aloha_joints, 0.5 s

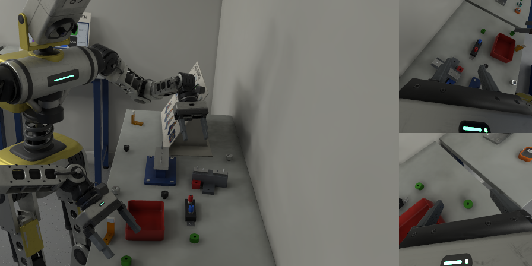R joints 64 51 -95 116 11 -60 -96, 503 -166 71, 76 10 -64, 13 -99 0, 110. L joints -10 52 20 127 -105 71 -16, 411 293 179, 59 -45 -67, -61 -79 0, 62. Torso joints 473. Base. Camera 1128 -868 821, -47 78 -42, 83 55 8
[-0.171, 0.901, 0.351, 2.223, -1.828, 1.239, -0.285, 0.57, 1.117, 0.885, -1.660, 2.032, 0.193, -1.045, -1.676, 1.00, 0.473, 0.000, 0.000, 0.000]

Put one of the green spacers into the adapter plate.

[-0.171, 0.901, 0.351, 2.223, -1.828, 1.239, -0.285, 0.57, 1.095, 0.859, -1.664, 1.984, 0.167, -1.022, -1.663, 0.55, 0.473, 0.000, 0.000, 0.000]
